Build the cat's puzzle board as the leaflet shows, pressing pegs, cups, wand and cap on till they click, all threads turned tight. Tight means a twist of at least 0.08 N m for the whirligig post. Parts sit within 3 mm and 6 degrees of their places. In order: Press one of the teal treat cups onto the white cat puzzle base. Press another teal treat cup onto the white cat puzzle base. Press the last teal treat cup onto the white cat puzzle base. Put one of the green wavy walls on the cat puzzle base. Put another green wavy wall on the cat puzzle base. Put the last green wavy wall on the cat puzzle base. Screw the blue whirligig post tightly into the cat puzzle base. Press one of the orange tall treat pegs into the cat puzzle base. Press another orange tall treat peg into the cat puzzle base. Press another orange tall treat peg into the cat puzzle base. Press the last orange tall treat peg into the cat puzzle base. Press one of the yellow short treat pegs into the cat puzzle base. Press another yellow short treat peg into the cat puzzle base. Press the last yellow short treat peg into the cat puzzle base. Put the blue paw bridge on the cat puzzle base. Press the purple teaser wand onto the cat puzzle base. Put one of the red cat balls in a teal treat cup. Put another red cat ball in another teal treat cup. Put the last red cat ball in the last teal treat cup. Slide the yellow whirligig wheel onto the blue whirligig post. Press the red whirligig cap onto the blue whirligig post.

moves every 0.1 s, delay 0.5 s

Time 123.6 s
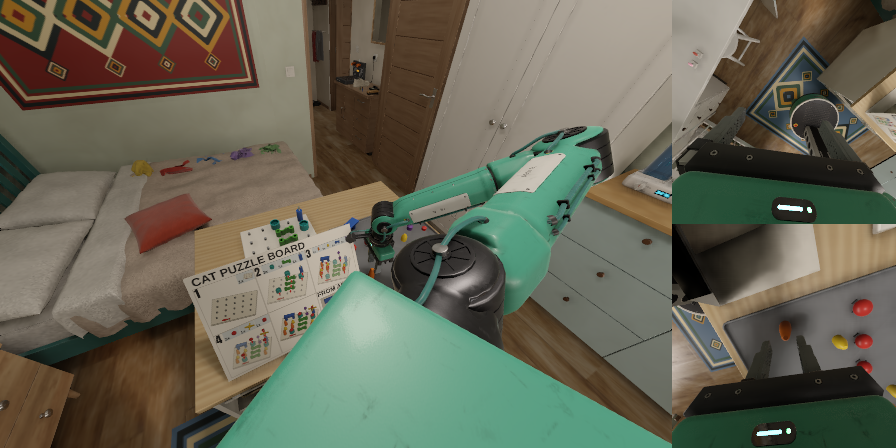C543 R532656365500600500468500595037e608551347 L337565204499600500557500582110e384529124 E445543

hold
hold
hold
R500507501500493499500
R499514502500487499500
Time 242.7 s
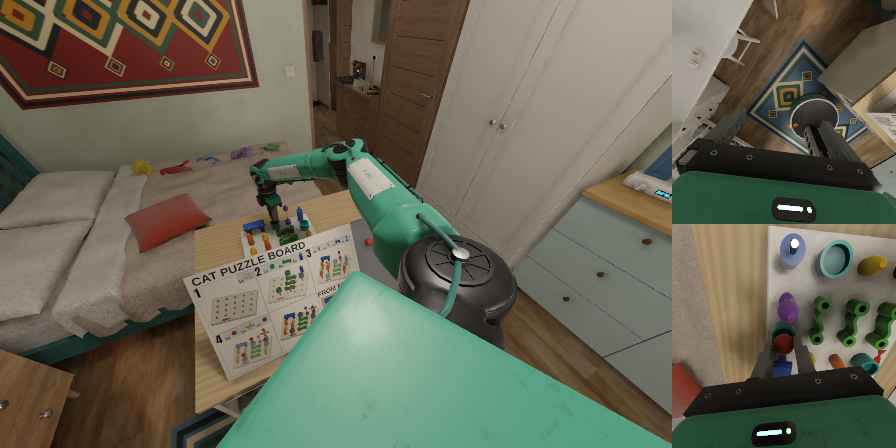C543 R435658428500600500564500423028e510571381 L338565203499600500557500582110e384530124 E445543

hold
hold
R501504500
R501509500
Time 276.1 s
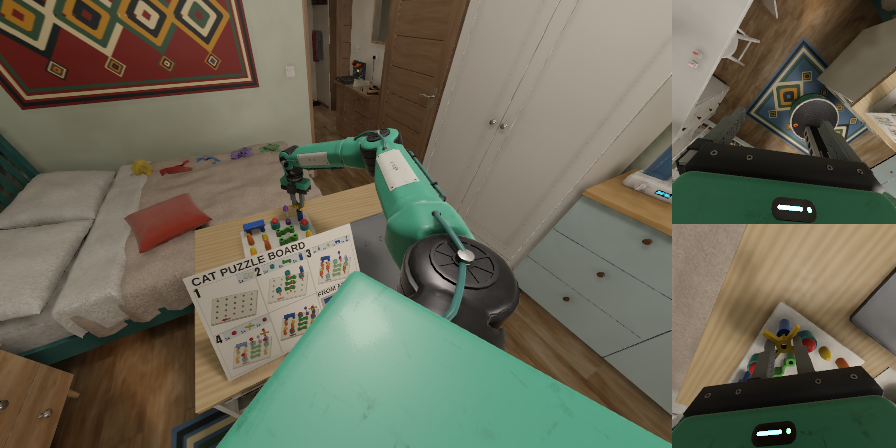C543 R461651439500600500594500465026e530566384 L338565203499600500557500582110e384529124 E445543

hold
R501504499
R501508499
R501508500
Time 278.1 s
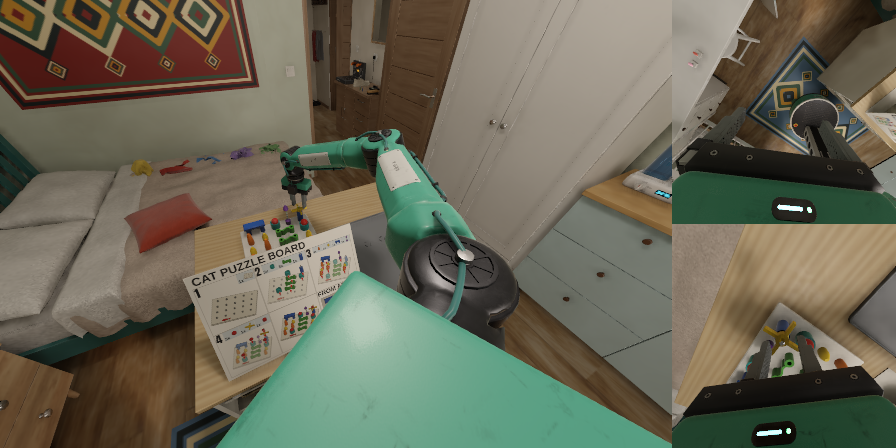C543 R463648439500600500594500465038e533564384 L338565203499600500557500582110e385529124 E445543

R561501494500505500500
R561501494500505500500
R560502494500505500500
R561504494500506500500
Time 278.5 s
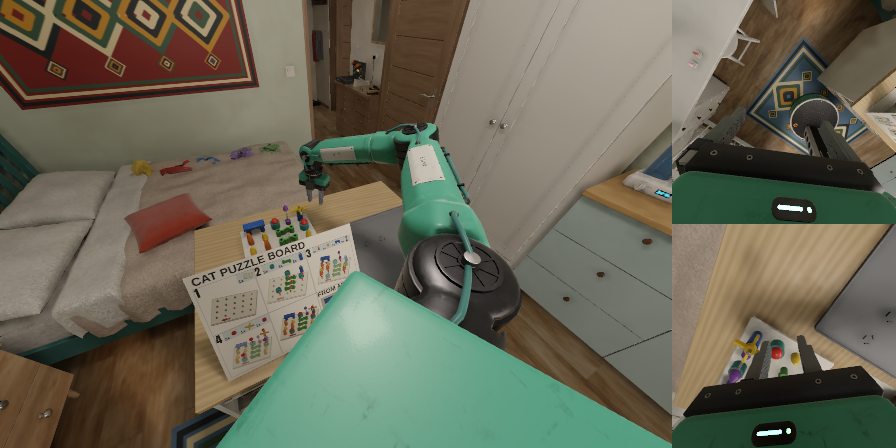C543 R486644437500600500591500459035e555561381 L338564203499600500557500582110e384529124 E445543

R560504494499506500500
R561505494499505500500
R560506494500505499500
R560507494500505499500e530503476 Le499498502
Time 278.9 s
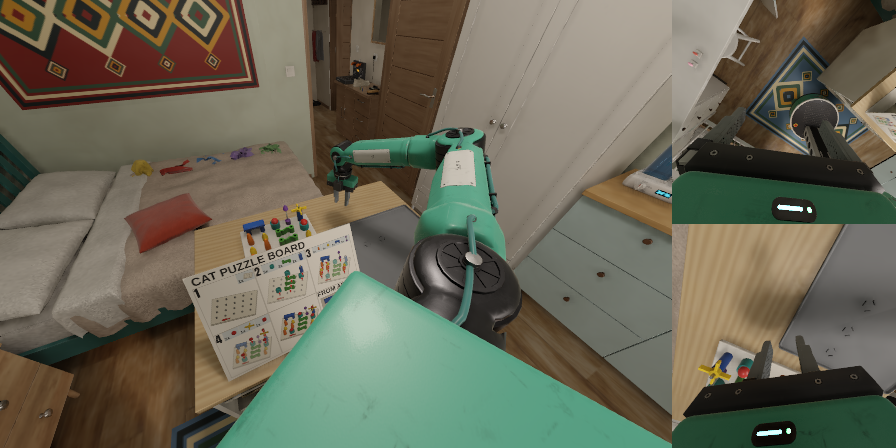C543 R513644434500600501588501452034e577562373 L337564203499600500557500582110e384529124 E445543

R560507494500505500500e529504474
R560509494500504500500e525503476
R560511494500504500500e522501477
R559512494500504500500e518501480
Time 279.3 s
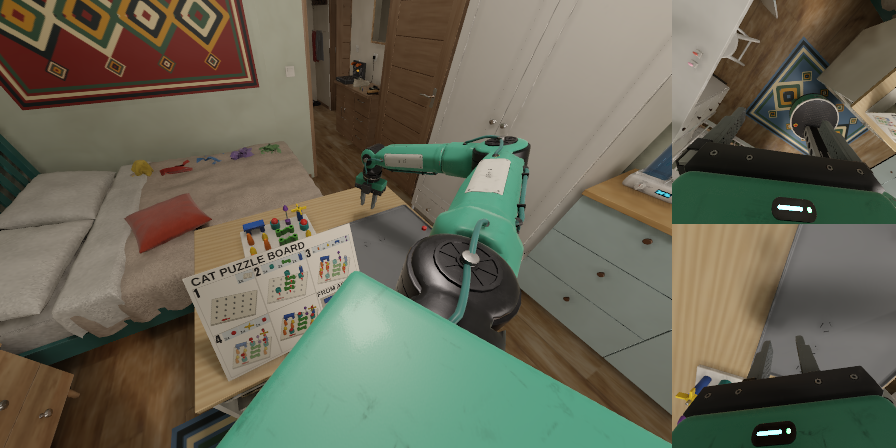C543 R539646432500600500583500445034e593562362 L337564203499600500557500582110e384529124 E445543

R558514494500504499500e514501484
R556518495500504499500e510502488
R551522495e507505491
R538523496501501500500
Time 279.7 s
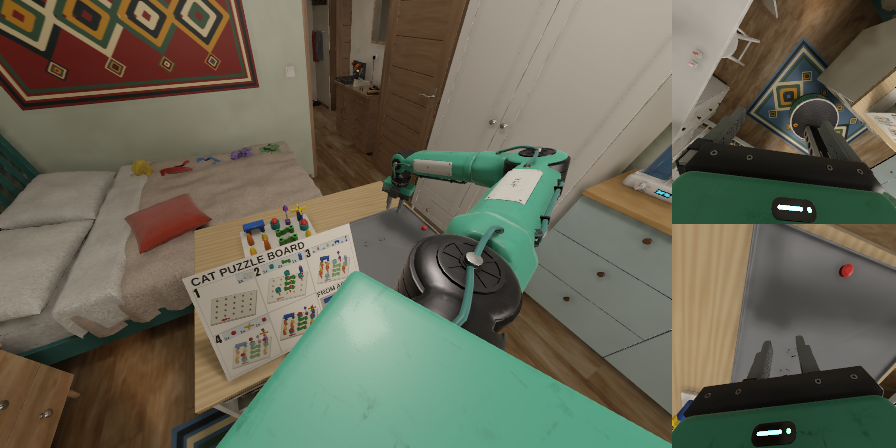C543 R566650430500600500580500439034e605563351 L337564204499600500557500582110e384529124 E445543

R523522498
R511517498
R503510499
R501504499
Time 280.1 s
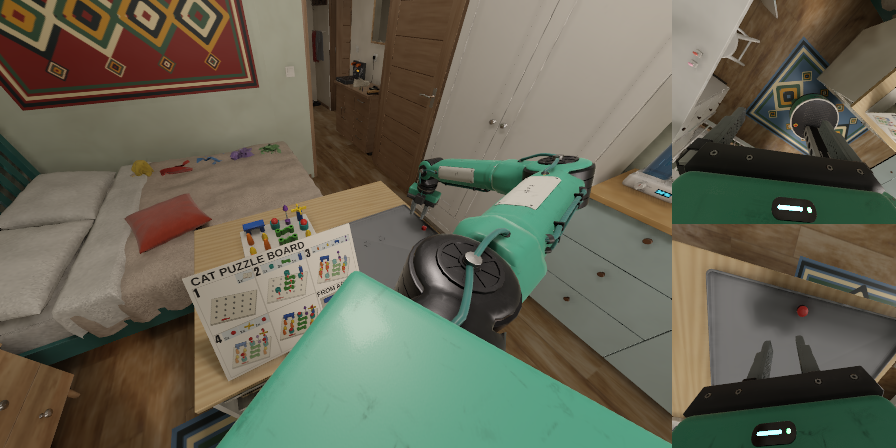C543 R590658427500600499576499436034e610565345 L337564204499600500557500582110e383529124 E445543

hold
hold
hold
hold
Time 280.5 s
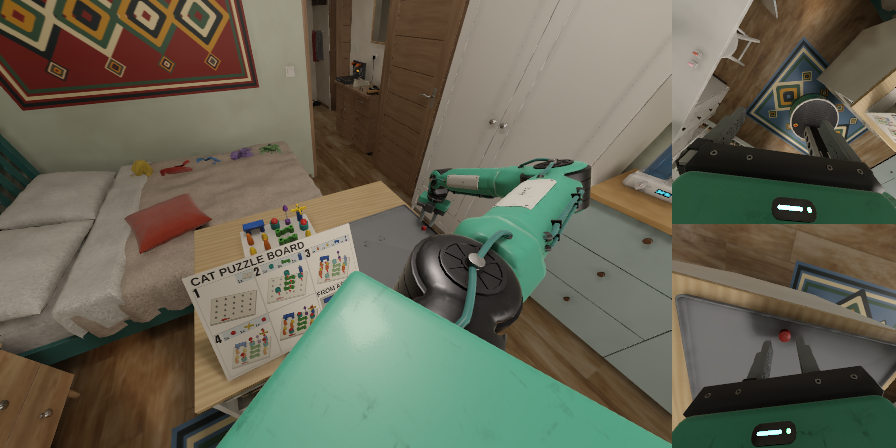C543 R596665427500600500576500435034e609566346 L337564204499600500557500582110e383529124 E445543

hold
R499500499
hold
hold
hold
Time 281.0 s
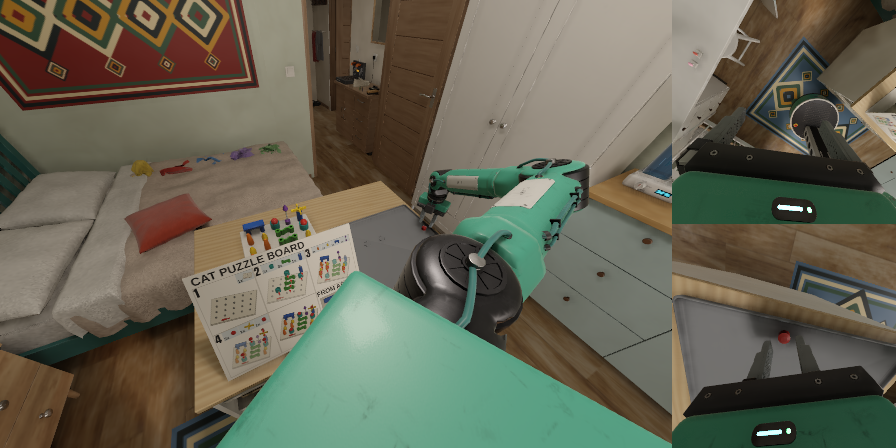C543 R597666427500600500576500435034e609566346 L337564204499600500557500582110e383529124 E445543

R500505498
R500511498
R500514498
R500513499500500500500
R500509499
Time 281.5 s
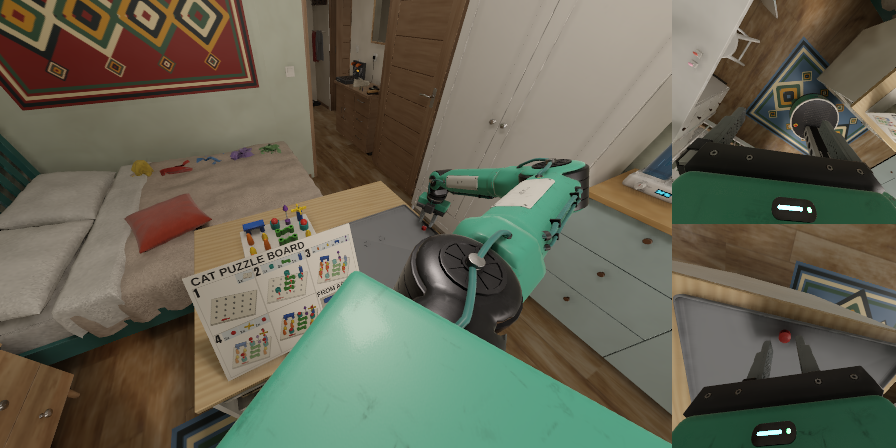C543 R596665427500600500576500435034e609566346 L337564204499600500557500582110e383529124 E445543

R501505499
hold
hold
R500500499500500500465
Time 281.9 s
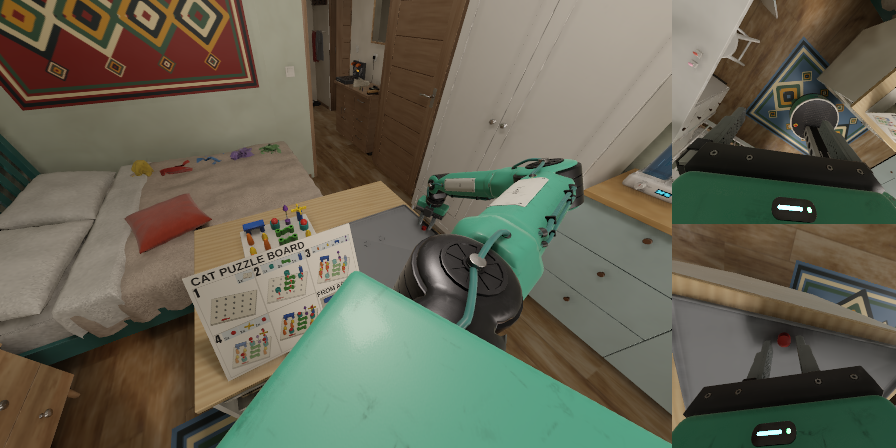C543 R596671426500600500576500435034e607566349 L337564204499600500557500582110e383529124 E445543

hold
hold
hold
hold
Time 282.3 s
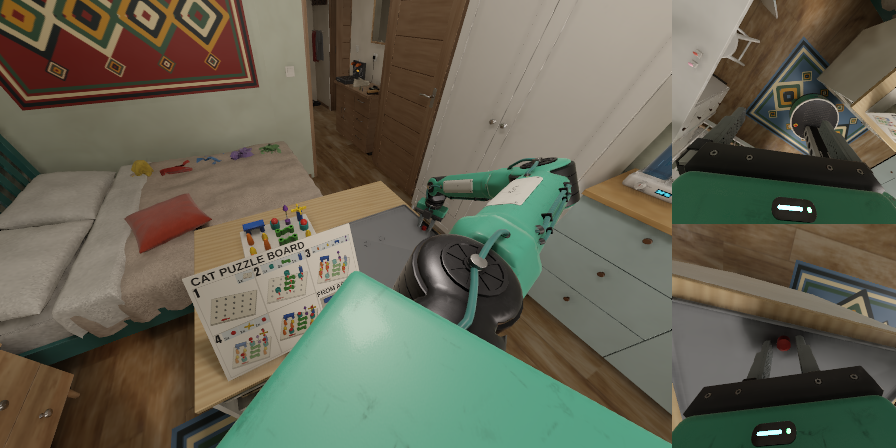C543 R596672426500600500576500435034e607567349 L337564204499600500557500582110e383529124 E445543

hold
R499493499
R495485499
R484476500e506496493
R471469501e505497494
R457469503500499500500e499497502
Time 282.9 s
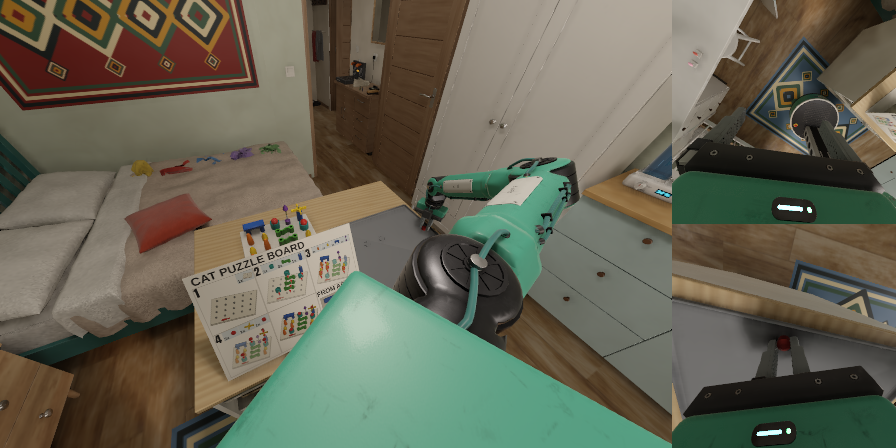C543 R596672426500600500576500435019e606567349 L337564204499600500557500582110e383529124 E445543

R447473504
R442479504499499500500
R441483504
R440485504500498501500
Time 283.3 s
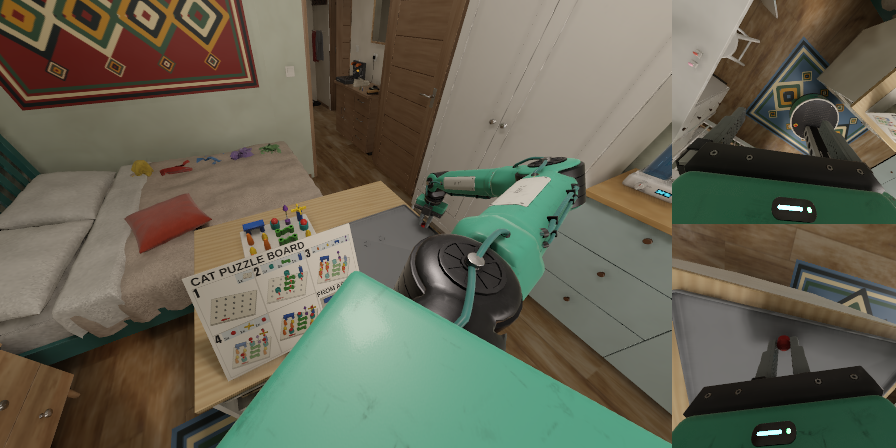C543 R591664427500600500576500435019e609565347 L337564204499600500557500582110e383529124 E445543

R440487504
R440489504500499500500
R438490505500498500500
R438491505
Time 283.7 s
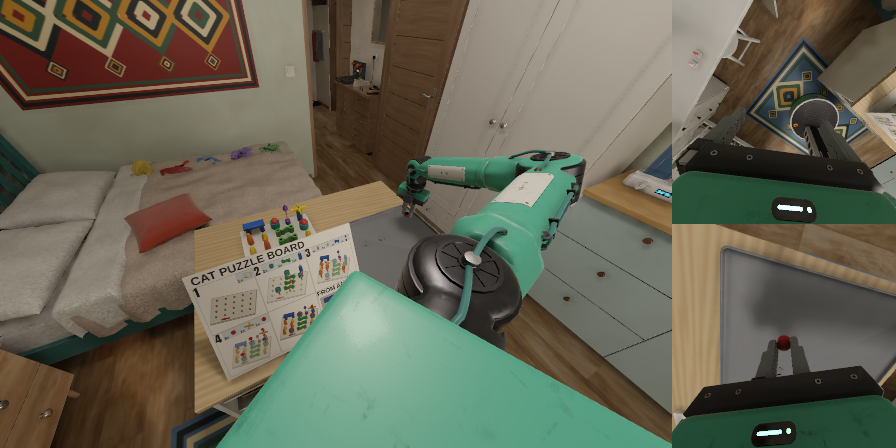C543 R568652429501600500577499436019e604563353 L337564204499600500557500582110e384529124 E445543

R438492504500499501500
R439493504500499501500e461497525
R439494504500498500500e456495525
R438495504e452495523
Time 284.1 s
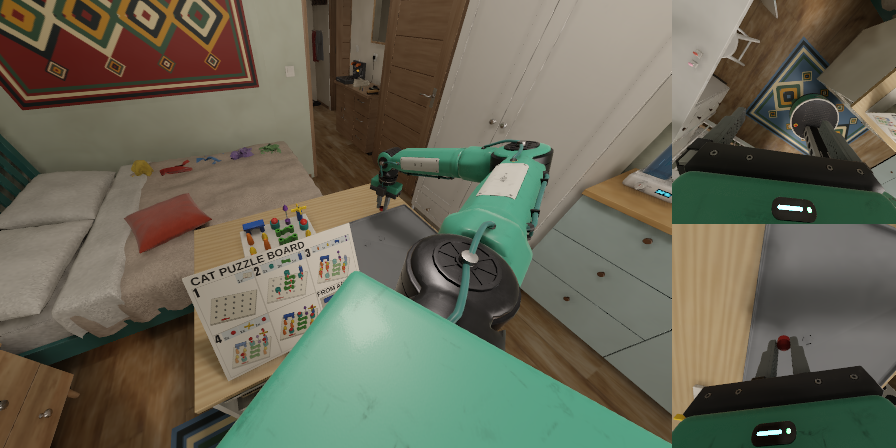C543 R541647432500600500578500438019e592562363 L337564204499600500557500582110e384529124 E445543

R438496505501499500500e450496521
R439498505e447498519
R439499505500499501500e445500515
R441501504e443501512
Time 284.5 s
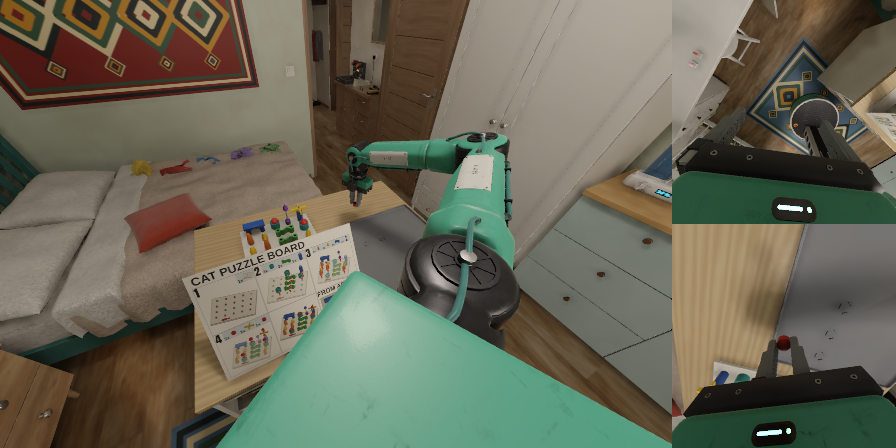C543 R513644434500600499580500440019e575562374 L337565203499600500557500582110e384529124 E445543

R444503504501499501500
R455507503
R469510501
R484509500500500500500
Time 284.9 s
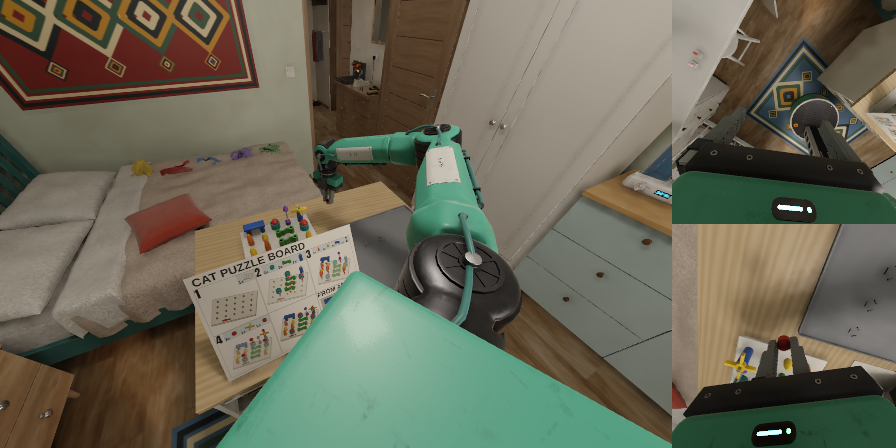C543 R486643437500600500581499441019e552561382 L337565203499600500557500582110e384529124 E445543

R495507500
hold
hold
hold
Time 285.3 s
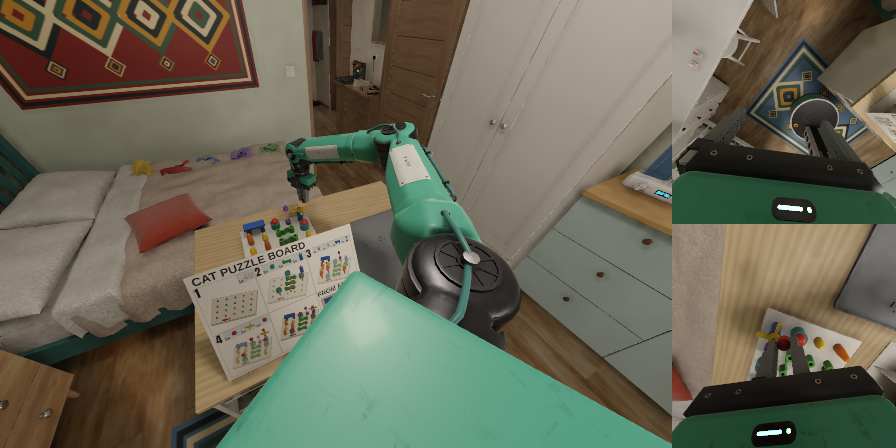C543 R463644439500600500581500442019e533563384 L338565203499600500557500582110e385529124 E445543

hold
hold
hold
R502501500
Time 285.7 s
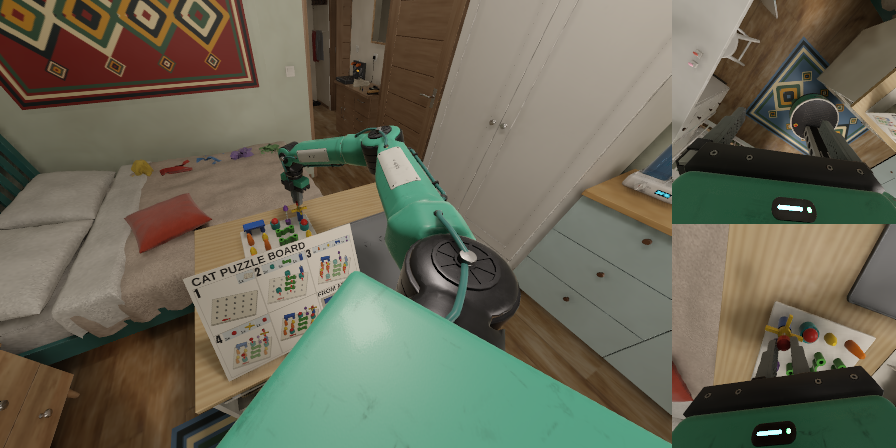C543 R460647439500600500581500442019e530564384 L338565203499600500557500582110e384529123 E445543

hold
R501500499
hold
R501501499
R501503499
R501505499
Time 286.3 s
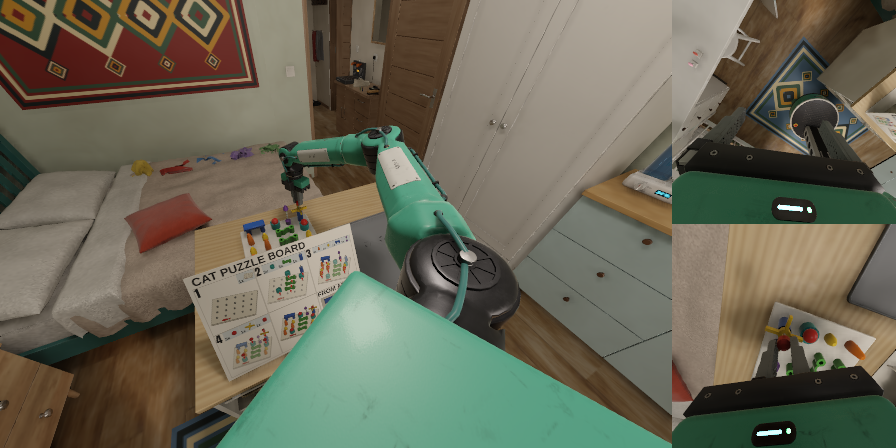C543 R461647439500600500581500442019e530564384 L338565203499600500557500582110e384529124 E445543

R501504499
R501503499
hold
hold
hold
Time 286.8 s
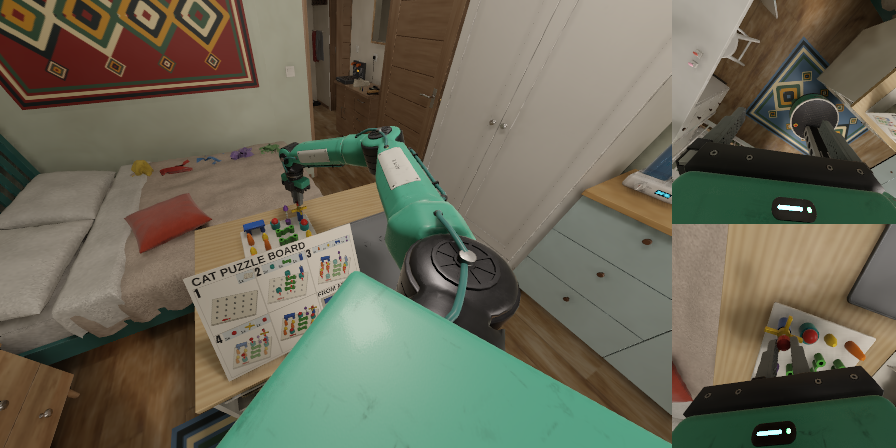C543 R461648439500600500581500442019e530564384 L338565203499600500557500582110e384529124 E445543

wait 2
R501502500
R500504500
R500505499
R501505499
R501507499
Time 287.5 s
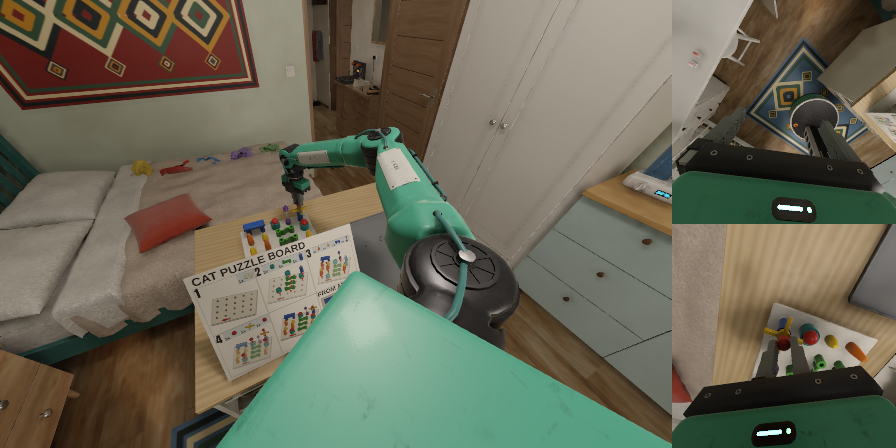C543 R461649439500600500582500442019e530564384 L338565203499600500557500582110e384529124 E445543

R501508500
R501505500
hold
hold
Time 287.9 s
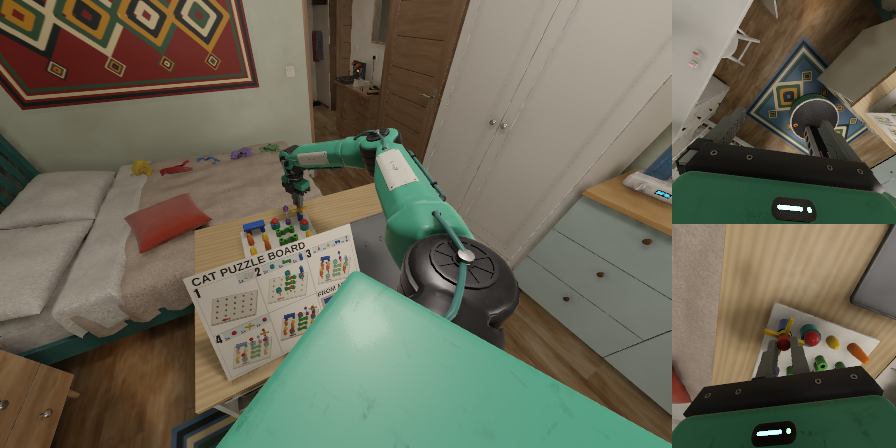C543 R461650439500600500582500442019e529565384 L338565203499600501557500582110e384529124 E445543

R502508499
R502512499
R502514500
R502516500
R502515500
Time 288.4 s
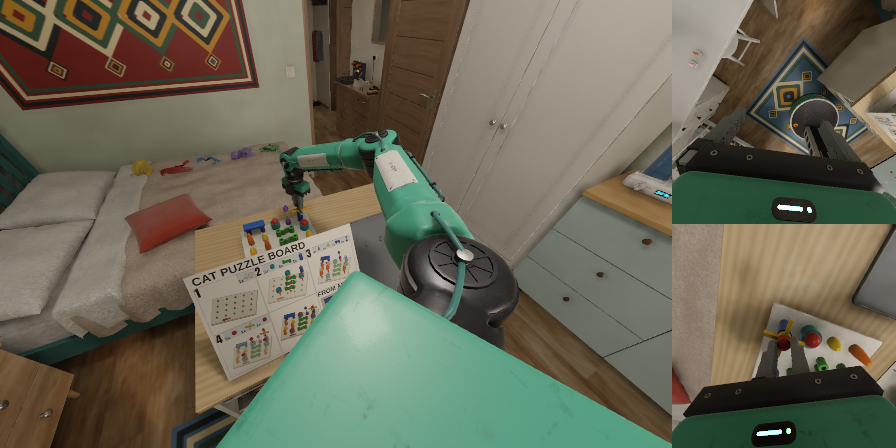C543 R460652440500600500582500442019e529566384 L338565203499600501557500582110e384529124 E445543

hold
hold
hold
hold
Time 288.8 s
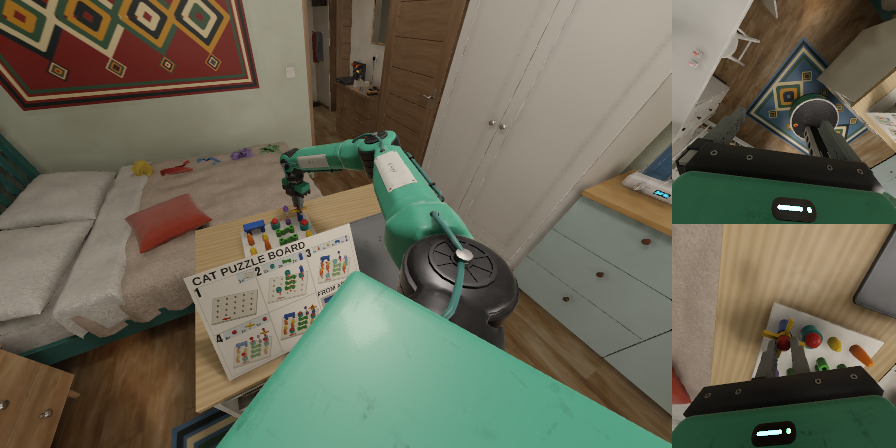C543 R460653440499600500581501442019e528567385 L337565204499600501557500582110e384529125 E445543

R502507500
R502503500
R502500500
R502498500
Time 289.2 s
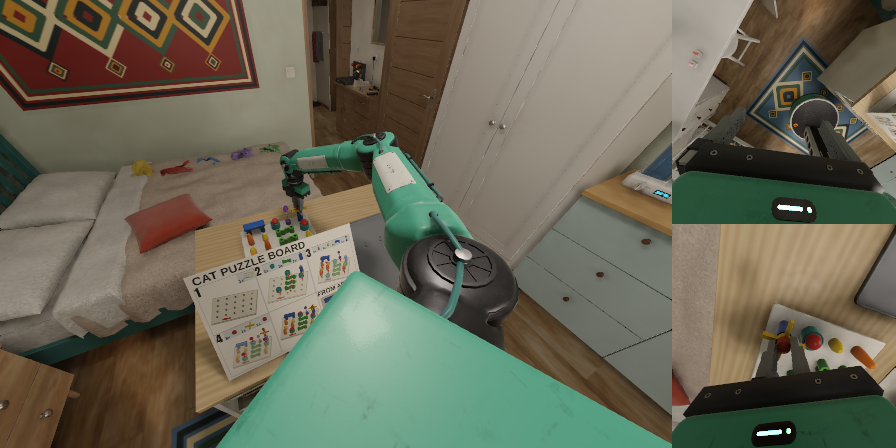C543 R460654440500600500581500442019e528567385 L337565204499600501557500582110e384529125 E445543

hold
hold
R502497500500500500512
hold
hold
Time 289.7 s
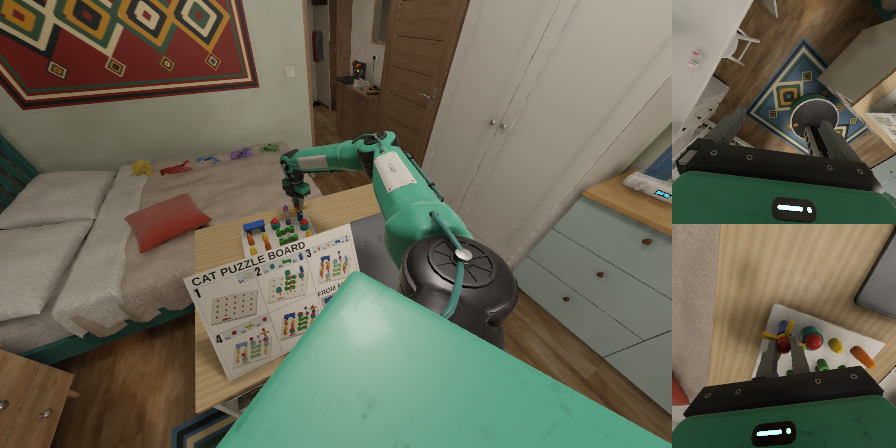C543 R460653439500600500582500442019e529567384 L337565203499600500557500582110e384529124 E445543

R500501499
R500498499
R501491499
R505481496501498500500
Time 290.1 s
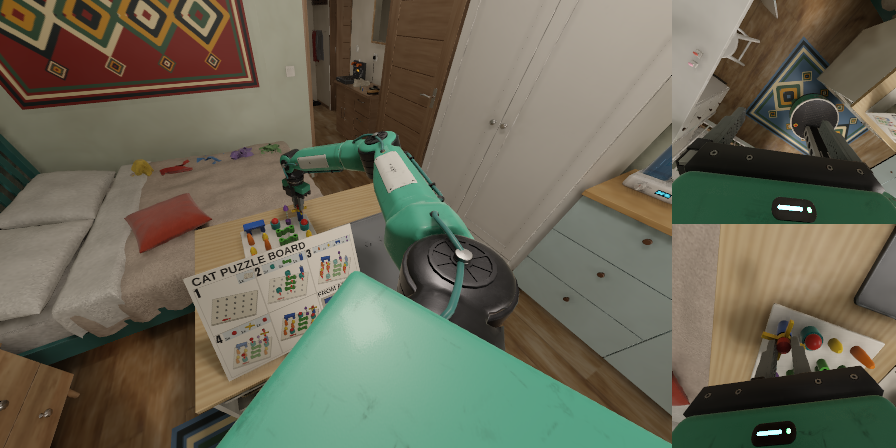C543 R461653439500600500582500442031e529567384 L338565203499600500557500582110e384529123 E445543

R512471492501496500500
R522465486500490500500
R532465479500482500500e543482496
R540470475500477500519
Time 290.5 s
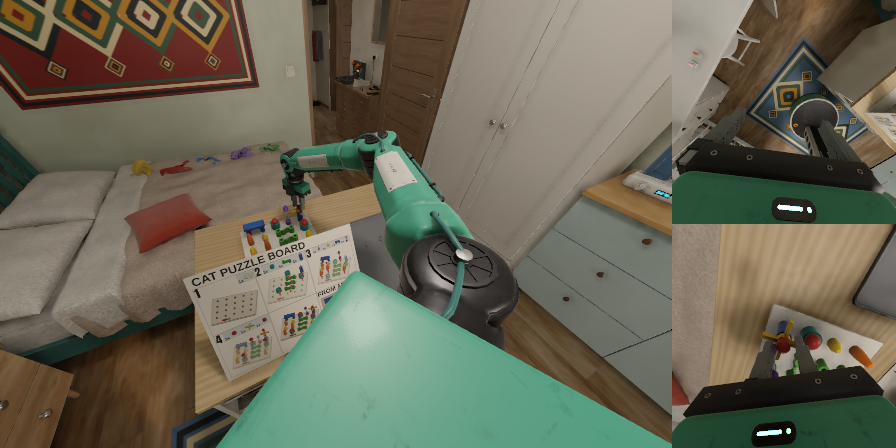C543 R461652439500600500582500442031e530566384 L338565203499600500557500582110e384529123 E445543

R544475472499474500500
R547481470499472499500
R548485469500471499500
R548489468500471500500
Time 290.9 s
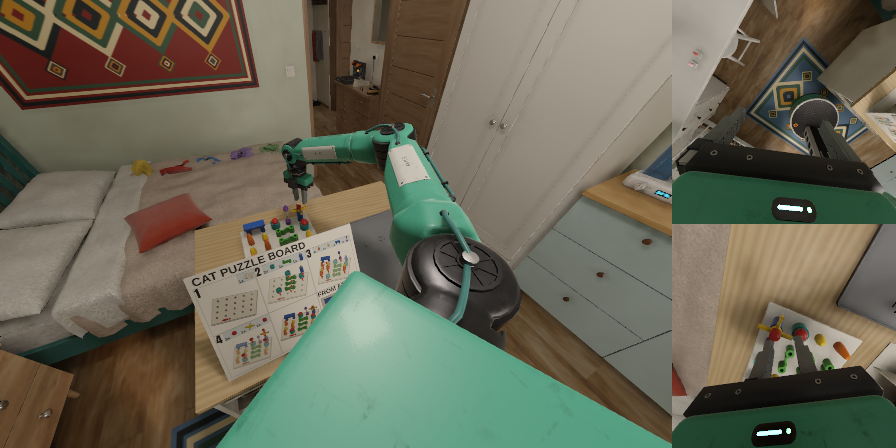C543 R467639435500600501588500452031e545559383 L338565203499600500557500582110e384529123 E445543

R549492468499472499500
R549496469499474499500
R546501470500477499500e543512470
R538506475500484500500e534511474
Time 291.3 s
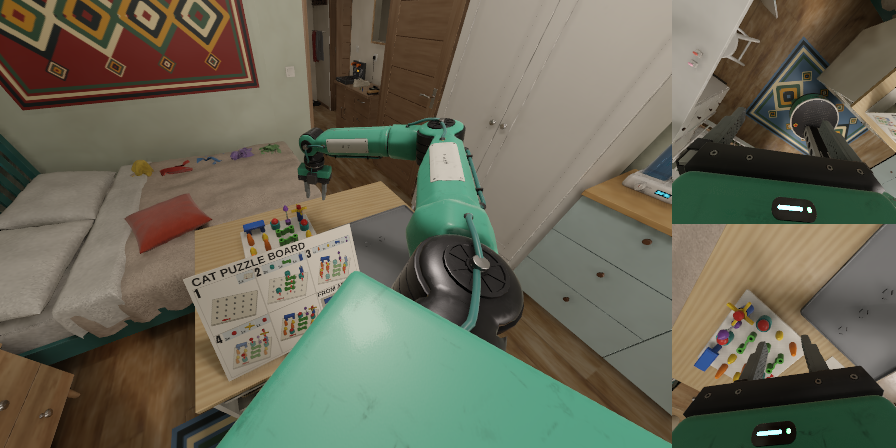C543 R486628423500600501600500491050e570559376 L337565203499600500557500582110e384529124 E445543

R527510482499492500500e521508482
R516512489499497499500e511505490
R507510495e503503497
R502506499500500500500e500500500
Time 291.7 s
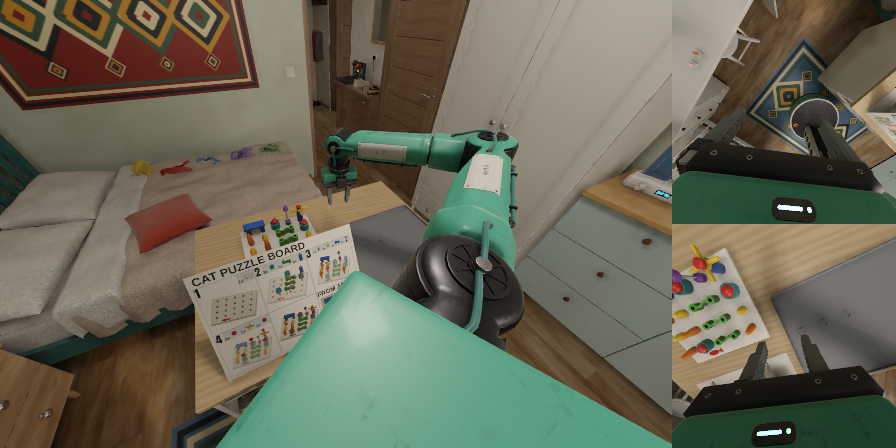C543 R507625409500600501595500531050e592563364 L337565203499600500557500582110e384529124 E445543

hold
hold
hold
hold
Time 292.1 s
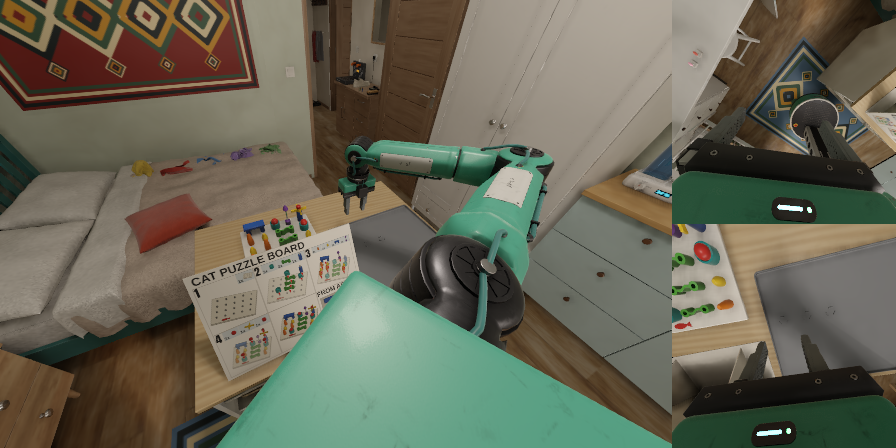C543 R517629402500600500591500542050e598566358 L337565204499600501557500582110e384529124 E445543

hold
hold
hold
hold
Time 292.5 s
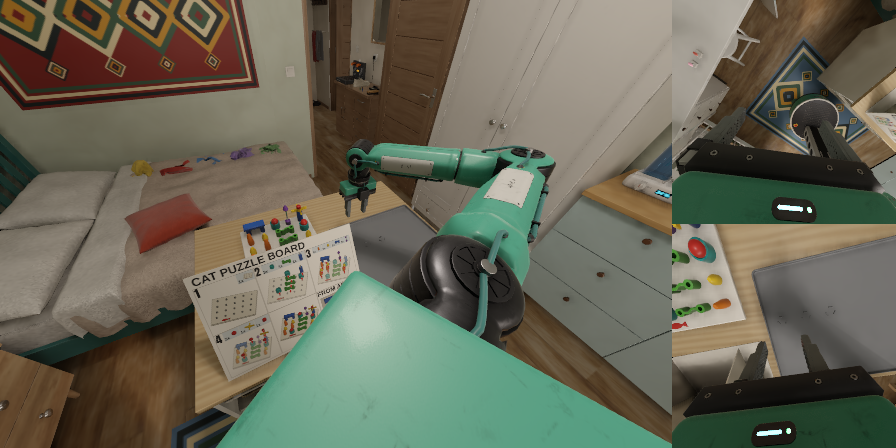C543 R517630402500600500591500542050e598565358 L337565204499600500557500582110e384529124 E445543

hold
hold
hold
hold
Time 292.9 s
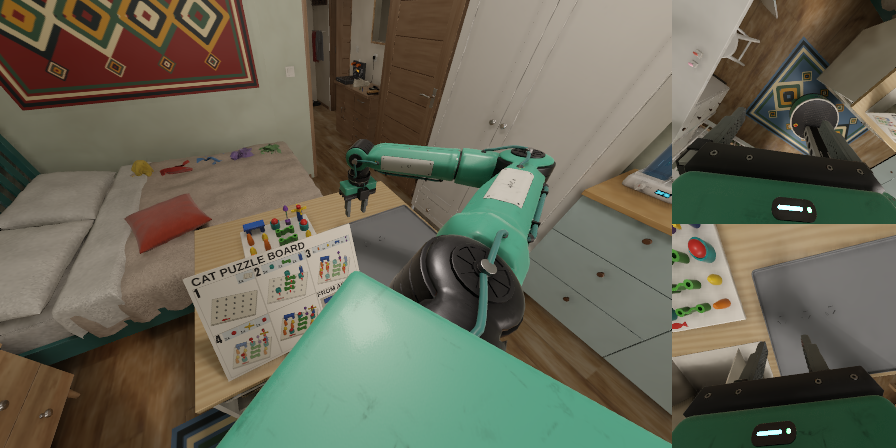C543 R517630402500600500591500542050e598565358 L337565204499600500557500582110e384529124 E445543

hold
hold
hold
hold
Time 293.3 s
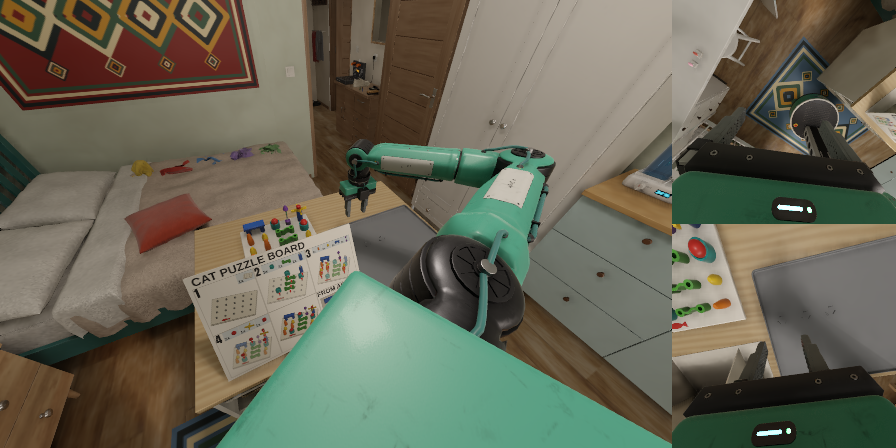C543 R517630402500600500591500542050e598565358 L337565204499600500557500582110e384529124 E445543

done
